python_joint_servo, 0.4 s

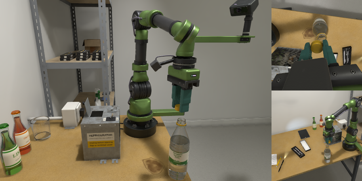R joints -15 -3 2 108 -26 89 -116, 305 96 254, 0 0 -100, 95 30 0, 30. Camera 815 -86 467, -95 7 -30, 8 100 0
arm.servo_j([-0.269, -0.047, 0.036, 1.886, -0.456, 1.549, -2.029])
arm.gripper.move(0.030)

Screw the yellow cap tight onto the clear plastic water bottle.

arm.servo_j([-0.276, -0.009, 0.040, 1.842, -0.461, 1.559, -2.144])
arm.gripper.move(0.000)
